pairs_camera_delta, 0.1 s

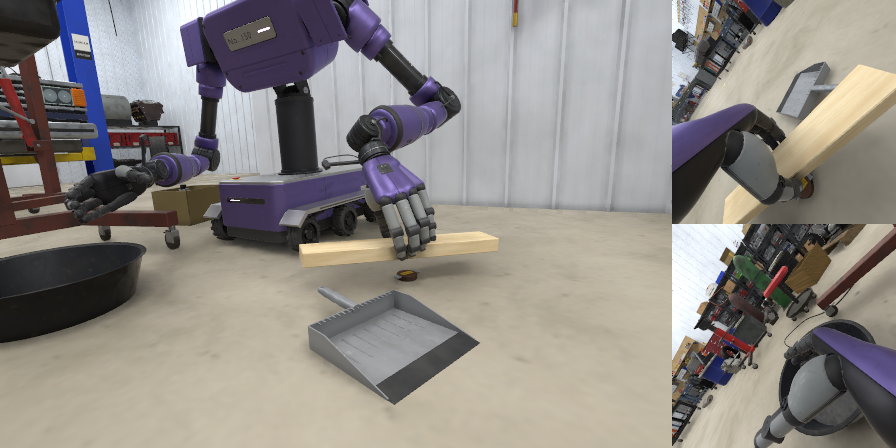R -670 -107 1065, 56 24 -79, -81 33 -48, 168, tips 26 -19 216, 37 182 218, 7 183 219, -22 184 213, -49 181 180. L 163 55 966, 25 94 25, -21 -20 96, 83, tips 27 -29 218, 37 -137 220, 7 -138 220, -21 -138 213, -48 -151 191. Camera 371, -6 -98 -20

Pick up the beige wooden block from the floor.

R: position x=+0 y=-1 z=+0 rotation rx=-0.1 ry=+0.0 rz=+0.1 thumb thumb_x=+0 thumb_y=+0 thumb_z=+0 middle middle_x=+0 middle_y=+0 middle_z=+0 | L: position x=+55 y=-7 z=-1 rotation rx=-0.7 ry=+2.4 rz=-0.5 grip=-15 thumb thumb_x=-1 thumb_y=-37 thumb_z=-7 index index_x=-1 index_y=+21 index_z=-3 middle middle_x=+0 middle_y=+11 middle_z=-2 ring ring_x=+0 ring_y=+5 ring_z=-1 little little_x=+0 little_y=+0 little_z=+0
